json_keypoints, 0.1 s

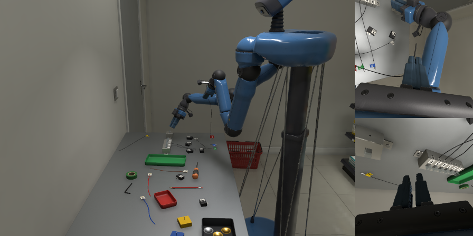R 699 40 113, 22 55 -81, -93 36 0, 13. L 458 1 350, 61 -34 -71, 28 -75 60, 1. Base. Camera -542 1673 853, 56 -77 -32, -81 -59 -2
{"right": {"points": [672.6, -25.8, 210.0, 713.7, 33.8, 113.0, 683.3, 45.7, 112.9]}, "left": {"points": [384.9, 41.8, 435.2, 461.2, -7.1, 355.8, 455.3, 8.4, 343.3]}, "base": [0.0, 0.0, 0.000]}

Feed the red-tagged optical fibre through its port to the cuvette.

{"right": {"points": [674.2, -28.4, 208.8, 715.1, 31.5, 111.8, 684.8, 43.3, 111.8]}, "left": {"points": [386.7, 38.8, 434.8, 462.8, -9.5, 354.9, 457.1, 5.4, 342.9]}, "base": [-24.2, 20.7, 0.028]}
